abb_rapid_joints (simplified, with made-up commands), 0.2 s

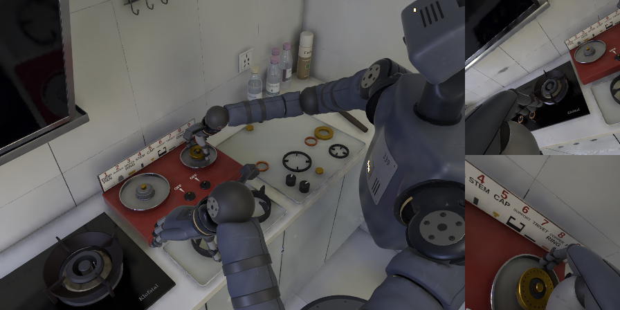R joints 30 45 -35 85 17 -76 70, 587 -426 100, 1 0 -100, 69 -72 1, 85, tips 15 -3 124, 24 96 126, 7 97 125, -10 40 63, -22 40 57. L joints 63 46 -46 123 61 -91 38, 494 150 365, 0 0 -100, -91 41 0, 96, tips 15 12 123, 21 -106 124, 4 -106 125, -13 -107 122, -28 -104 102. Torso joints 804. Base. Camera 357 603 1026, 8 -73 -67, -100 -8 -3
T_ROB_R: MoveAbsJ [30.1,45.1,-34.7,84.9,17.5,-75.9,70.1], v10, fine, tool0;
T_ROB_R: g_MoveTo 84.8;
T_ROB_R: Set_thumb [14.7,-3.3,124.5];
T_ROB_R: Set_index [24.2,96.2,125.6];
T_ROB_R: Set_middle [6.6,96.8,125.3];
T_ROB_R: Set_ring [-10.1,40.2,63.1];
T_ROB_R: Set_little [-22.1,40.2,57.4];
T_ROB_L: MoveAbsJ [62.8,45.9,-45.8,123.5,61.0,-91.4,38.1], v10, fine, tool0;
T_ROB_L: g_MoveTo 96.0;
T_ROB_L: Set_thumb [15.1,12.0,123.1];
T_ROB_L: Set_index [21.1,-105.7,124.2];
T_ROB_L: Set_middle [4.0,-106.2,125.3];
T_ROB_L: Set_ring [-12.5,-106.9,121.5];
T_ROB_L: Set_little [-28.1,-104.4,102.2];
Set_torso [803.9];
Set_base [0.0,0.0,0.0];

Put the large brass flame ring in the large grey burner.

T_ROB_R: g_MoveTo 84.7;
T_ROB_R: Set_thumb [14.8,-3.2,124.5];
T_ROB_R: Set_index [24.2,96.5,125.6];
T_ROB_R: Set_middle [6.6,97.0,125.3];
T_ROB_R: Set_ring [-10.1,40.2,65.1];
T_ROB_R: Set_little [-21.7,39.7,58.2];
